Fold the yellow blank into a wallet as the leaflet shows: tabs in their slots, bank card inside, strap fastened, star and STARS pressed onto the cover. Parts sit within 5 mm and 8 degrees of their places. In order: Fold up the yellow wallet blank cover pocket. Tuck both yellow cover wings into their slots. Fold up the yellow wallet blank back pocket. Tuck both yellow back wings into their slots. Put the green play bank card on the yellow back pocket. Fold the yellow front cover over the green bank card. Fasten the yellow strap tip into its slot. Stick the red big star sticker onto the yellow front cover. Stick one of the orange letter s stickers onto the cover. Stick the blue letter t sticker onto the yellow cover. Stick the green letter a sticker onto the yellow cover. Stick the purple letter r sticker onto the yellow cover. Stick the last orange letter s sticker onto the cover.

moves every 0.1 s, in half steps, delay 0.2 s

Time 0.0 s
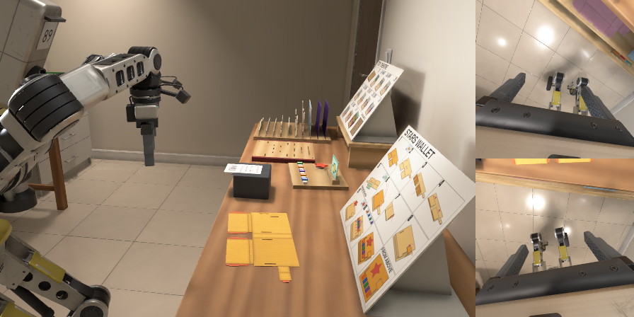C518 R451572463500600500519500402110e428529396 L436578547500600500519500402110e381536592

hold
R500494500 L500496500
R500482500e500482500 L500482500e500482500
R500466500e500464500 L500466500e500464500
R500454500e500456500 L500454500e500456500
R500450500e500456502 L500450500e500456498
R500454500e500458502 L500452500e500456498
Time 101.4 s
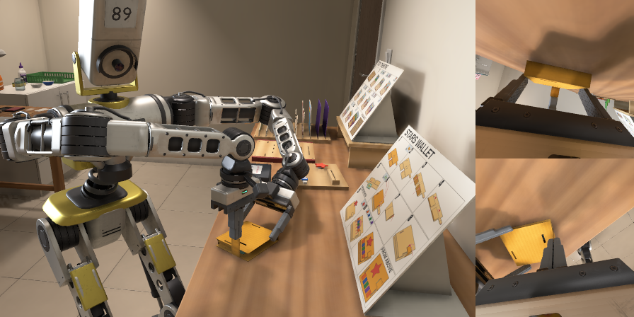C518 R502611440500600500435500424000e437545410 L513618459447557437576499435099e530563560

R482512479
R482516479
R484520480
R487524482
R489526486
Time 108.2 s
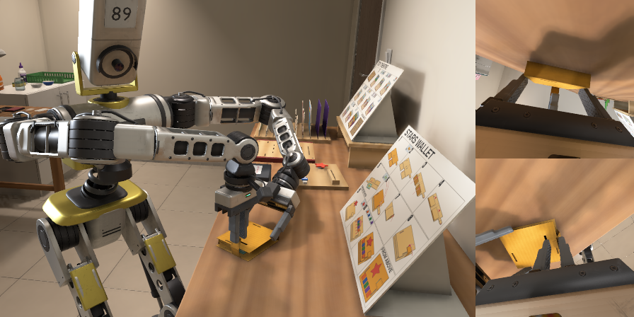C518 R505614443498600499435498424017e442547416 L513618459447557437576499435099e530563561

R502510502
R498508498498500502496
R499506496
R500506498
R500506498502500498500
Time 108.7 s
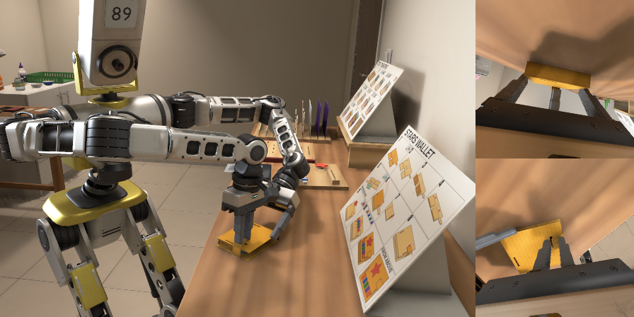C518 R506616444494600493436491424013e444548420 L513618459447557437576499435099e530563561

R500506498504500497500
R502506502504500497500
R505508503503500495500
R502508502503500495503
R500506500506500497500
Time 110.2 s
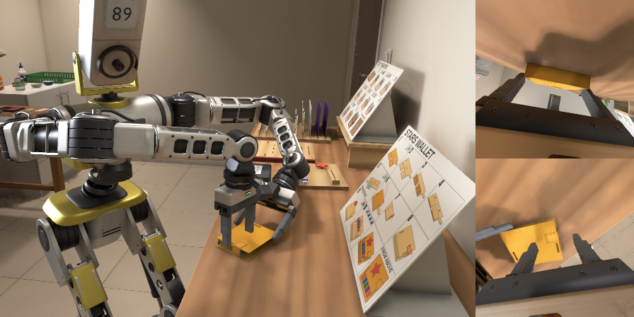C518 R501610440502600502436503423070e432544405 L513618459447557437576499435110e530563561

R405480429525500480500 L543472539502500500460
R405482429525500480500 L563466560503502495500
R407482431525500481500 L570462577507506491500
R424486444520500484500 L565468596511514480500
R445490461514500489500 L559480610513520469500
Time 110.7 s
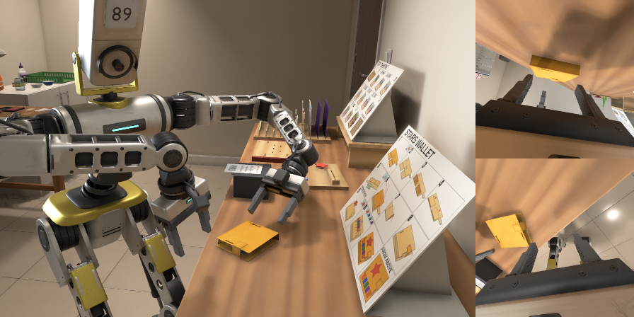C518 R475604421521595524439532428070e391549385 L524609469448559439575498434070e527561570

R472496478 L558492614516522465500
R492498491502500500500 L558502616518524462500
R500500500 L561508617518526460500
L561508617518526460500
L559506618518524462500
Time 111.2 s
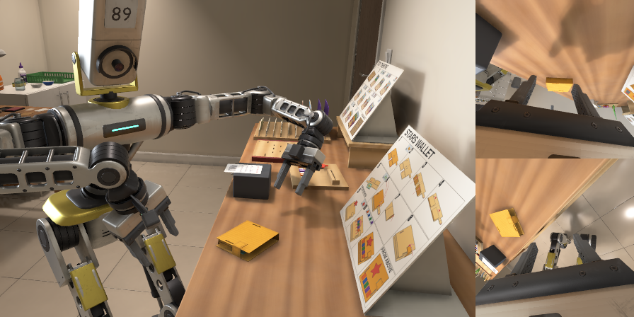C518 R465602413527591532441542431070e379552384 L540606499459580457560488421070e519559582

L561504617518524462500
L563504617518526460500
Re500500498 L563504617518526460500e467512532
L563504617518524462500e467516530
L562504615518524462500
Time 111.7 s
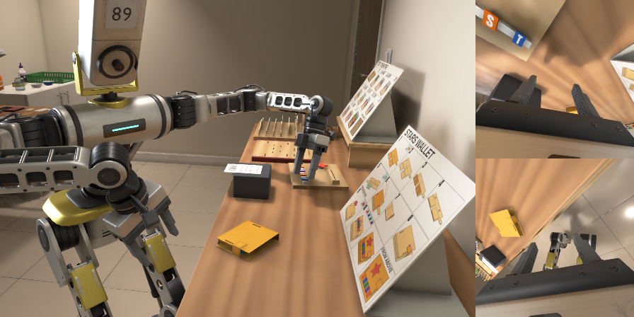C518 R465602414527591532441542431070e379552384 L557607531484596477534484407070e510561591

L563502617518526460500
L565502617518526460500
L564506613518524460500e464510524
Re500494500 L561508607518522462500e465514522
L549510587515518469500e470510517
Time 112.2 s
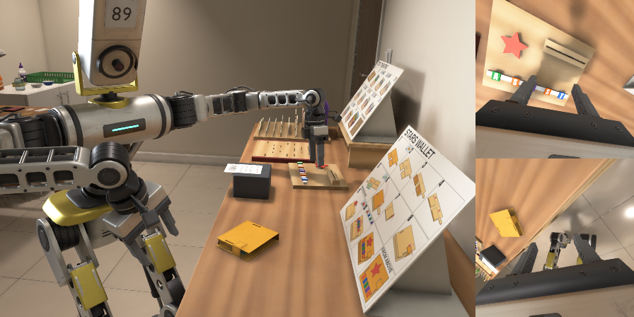C518 R465602414527591532441542431070e379552384 L574607562515599492507491401070e500564599

L535510563510514478500e478508512
L520506533
L508502509501502496500
L502500500
hold
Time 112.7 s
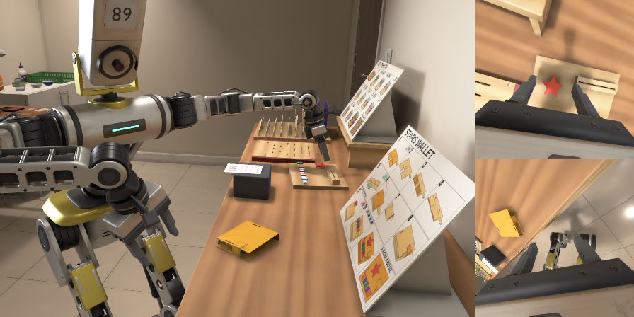C518 R465602414527591532441542431070e379551384 L583609580533594498494500400070e496566601

hold
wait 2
L500518500
L498534500500498500500
L498536500
L500528500
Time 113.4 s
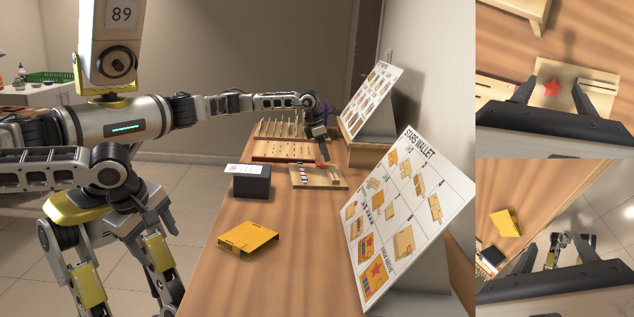C518 R465602414527591532441542431070e379551384 L583612580534594498494500400070e496566601

L500516500
L500504500500500500465
hold
hold
hold
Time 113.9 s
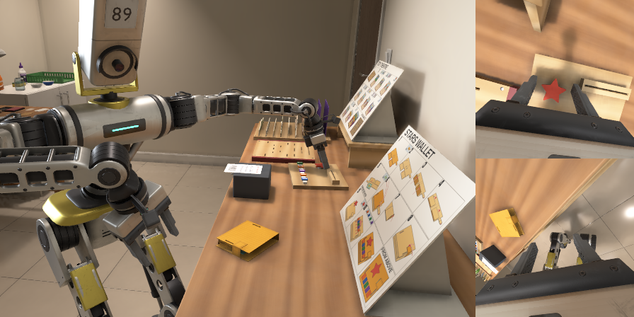C518 R465602414527591532441542431070e379551384 L583617580534594498495500400049e495566602

L497498496
L491482483500502500500
L482466465500506500500
L468466432500510500500e492504503
L454474406500514500500e498506500
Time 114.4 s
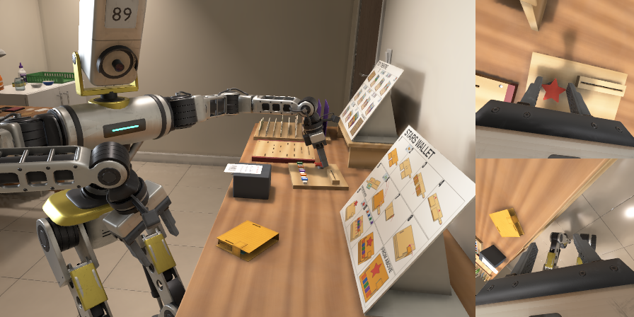C518 R465602414527591532441542431070e379551384 L581613576534594497493500400048e495565602

L447486393500516500500e506498497
L445494390500516500500e511498494
L444498388500516502500e522498488
L444498388498518502500
L445500390498518500500
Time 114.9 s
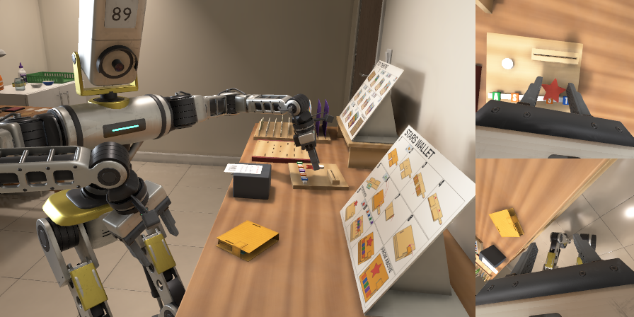C518 R465602414527591532441542431070e379551384 L567609548534594494479501402048e497566601

L445502390500516500500
L445502390500516500500
L445500390498516502500
L445500390498516502500
L445500390500516500500
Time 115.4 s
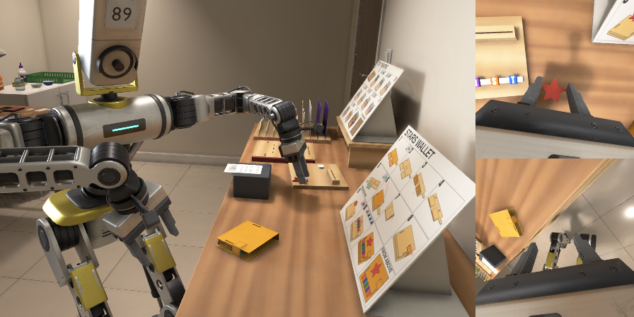C518 R465602414527591532441542431070e379551384 L552609517532594488464501407048e510561592

L445500390500518500500
L445500390498518500500e559478409
L445500392498516500500e556476399
L445498392500516500500e549474394
R500502500 L445502392500516500500
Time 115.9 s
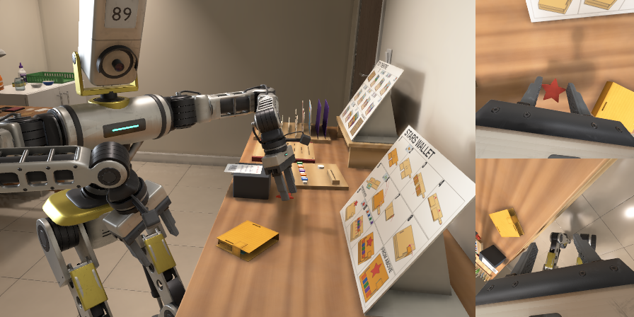C518 R465602414527591532441542431070e379551384 L537609487530594483450501413048e527556568

L447500393498516500500
L449504401498516500500
L452508411498514500500
L463508425498510500500
L472506444500508500500
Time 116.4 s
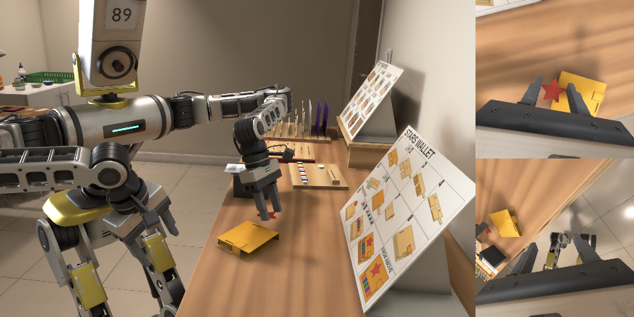C518 R465602414527591532441542431070e379552384 L522610460527594479438501421048e534552538

L485504470500506500500
L494502491
hold
hold
hold
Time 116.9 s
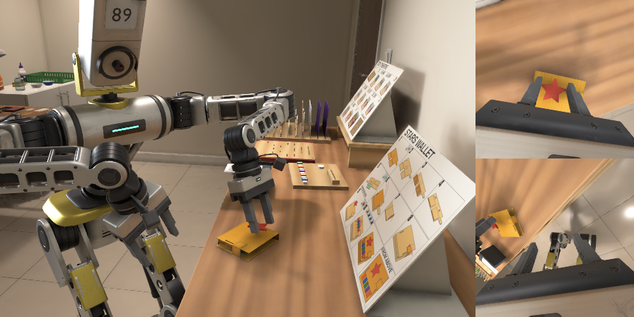C518 R465602414527591532441542431070e379552384 L518611452526594478435500424048e534553529

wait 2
L500514500
L500526502
L500528502
L500520500
hold
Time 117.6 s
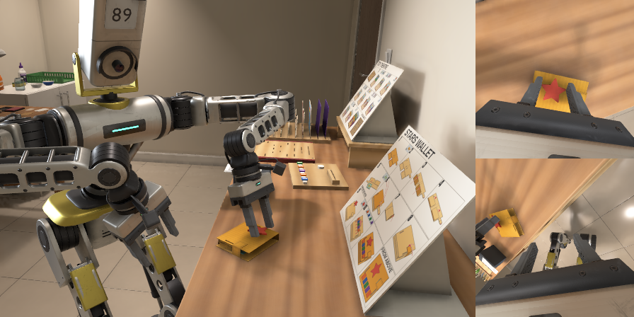C518 R465602414527591532441542431070e379552384 L518616452526594478435500424048e534555529

L500504500500500502510
L500500500500500502508
hold
hold
hold
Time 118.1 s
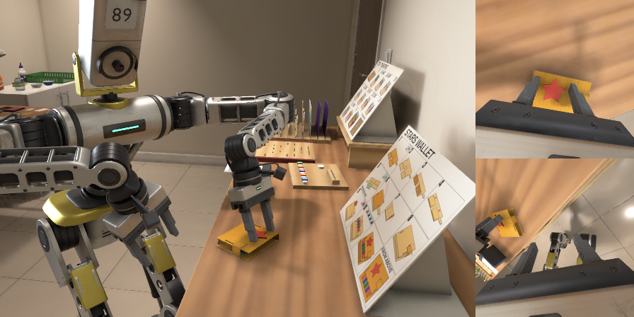C518 R465602414527591532441542431070e379552384 L518617452526594478435500424056e534555529

L498492502
L497484505500500500460
L496488503500500498460
L498496500500500500473
hold
hold
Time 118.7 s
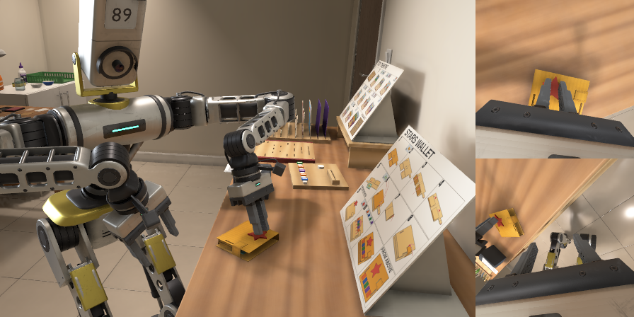C518 R465602414527591532441542431070e379552384 L518615453526594478435500424016e534554530

hold
hold
L500506500
L500510500
L500510500
L500508500
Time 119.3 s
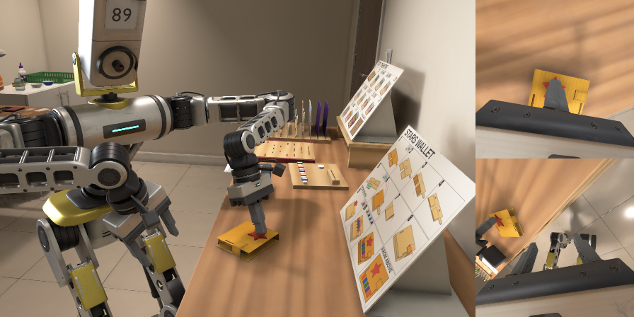C518 R465602414527591532441542431070e379552384 L518616453526594478435500424000e534555530

hold
hold
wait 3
L500494500
L503482506500496500536
L511468529498484502500
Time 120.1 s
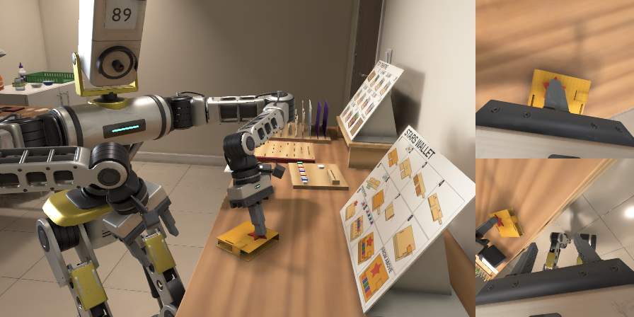C518 R465602414527591532441542431070e379552384 L518616453526594478435500424000e534555530

L520464557497470505500e502480560
L534468590497456509500
L542474613496444511500
L543486622496438511500
L544496626496436511500
